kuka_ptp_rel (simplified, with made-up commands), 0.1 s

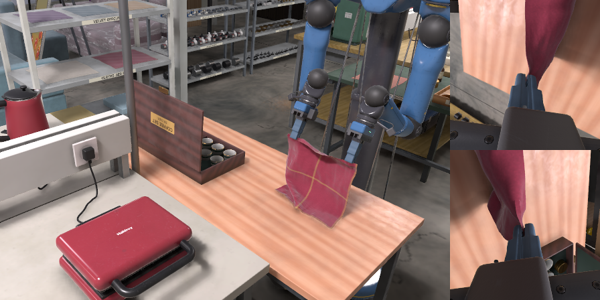R joints -28 -7 138 -17 -108 -61, 408 -113 226, 44 -8 -89, 88 -16 45, 2. L joints -17 -3 134 -4 -105 -85, 447 114 226, 44 -8 -89, -88 16 -45, 1. Torso joints 765. Base. Camera 1724 462 927, -73 -49 -48, -57 82 3

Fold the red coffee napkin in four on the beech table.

R: PTP_REL {A1 -1.32, A2 -2.17, A3 0.05, A4 0.56, A5 0.62, A6 1.99}
R: GRIP(0.0)
L: PTP_REL {A1 -0.26, A2 -2.39, A3 0.53, A4 0.14, A5 0.55, A6 0.43}
L: GRIP(0.0)
